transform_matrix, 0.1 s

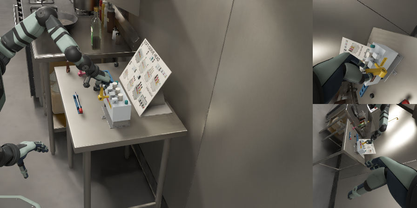R 344 -383 1133, 33 16 -93, 31 91 27, 81, tips 13 -10 103, 18 89 104, 3 90 105, -11 90 102. L 543 191 1068, -9 33 -94, -97 -26 1, 4, tips 13 -26 105, 13 -47 106, 6 -38 53, -9 -36 47. Base. Camera 586 -1230 1954, 13 82 -56, 99 -9 10
right matrix: -0.892 0.306 0.332 0.344 0.373 0.914 0.160 -0.383 -0.255 0.266 -0.930 1.133; gripper: 0.081; thumb: 0.013 -0.010 0.103; index: 0.018 0.089 0.104; middle: 0.003 0.090 0.105; ring: -0.011 0.090 0.102
left matrix: 0.238 -0.967 -0.094 0.543 -0.910 -0.256 0.327 0.191 -0.340 0.008 -0.940 1.068; gripper: 0.004; thumb: 0.013 -0.026 0.105; index: 0.013 -0.047 0.106; middle: 0.006 -0.038 0.053; ring: -0.009 -0.036 0.047
base: 0.000 0.000 0.000

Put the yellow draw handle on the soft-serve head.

right matrix: -0.892 0.307 0.332 0.344 0.373 0.914 0.160 -0.383 -0.254 0.267 -0.930 1.133
left matrix: 0.238 -0.967 -0.094 0.546 -0.910 -0.256 0.327 0.192 -0.341 0.008 -0.940 1.067; gripper: 0.000; thumb: 0.014 -0.038 0.101; index: 0.015 -0.036 0.102
